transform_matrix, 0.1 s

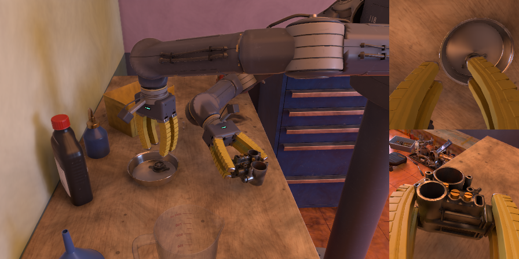R 540 155 979, -30 90 -32, 93 35 10, 87. L 758 75 1022, 0 0 -100, 69 -72 0, 35. Camera 802 803 1495, -16 -85 -50, -98 20 -1
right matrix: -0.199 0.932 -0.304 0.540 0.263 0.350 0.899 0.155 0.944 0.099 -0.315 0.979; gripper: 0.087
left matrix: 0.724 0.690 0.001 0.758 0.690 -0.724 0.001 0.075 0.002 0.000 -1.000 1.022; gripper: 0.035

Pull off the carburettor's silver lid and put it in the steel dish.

right matrix: -0.405 0.903 -0.142 0.584 0.317 0.284 0.905 0.133 0.858 0.321 -0.401 1.006; gripper: 0.077
left matrix: 0.725 0.689 -0.003 0.758 0.689 -0.725 0.001 0.128 -0.002 -0.003 -1.000 1.053; gripper: 0.034
